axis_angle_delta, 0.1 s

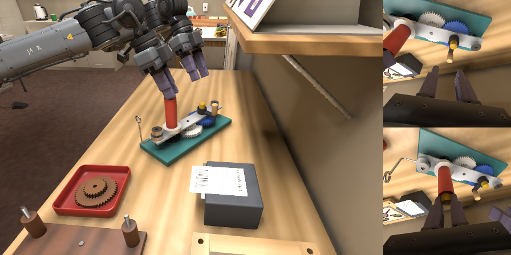R 421 86 182, 39 17 -90, -39 92 0, 19. L 428 215 196, 50 -5 -87, 8 100 -1, 36. Base. Camera 772 -312 409, -48 69 -54, 82 58 0

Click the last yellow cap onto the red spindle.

right position: 0.1 0.1 -0.7; rotation: -0.45 0.89 -0.04 0.3; gripper: 0.0
left position: 0.0 0.1 0.1
base: 0.0 0.0 0.0
